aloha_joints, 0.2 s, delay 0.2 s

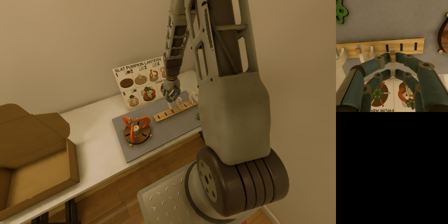R joints 14 42 112 1 25 -104, 685 -122 174, 1 0 -100, 1 100 0, 2, tips 18 -7 145, 18 10 145, -18 10 145, -18 -8 145. Torso joints 559. Base. Head -27 51. Camera 182 155 746, 56 -29 -78, -45 -89 0
[0.241, 0.738, 1.954, 0.011, 0.444, -1.813, 0.01, 0.018, -0.007, 0.145, 0.018, 0.010, 0.145, -0.018, 0.010, 0.145, -0.018, -0.008, 0.145, 0.559, 0.000, 0.000, 0.000, -0.471, 0.890]

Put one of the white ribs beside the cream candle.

[-0.007, 0.699, 1.986, 0.008, 0.456, -1.302, 0.00, 0.018, 0.022, 0.125, 0.018, -0.032, 0.112, -0.018, -0.033, 0.112, -0.018, 0.035, 0.112, 0.559, 0.000, 0.000, 0.000, -0.470, 0.890]
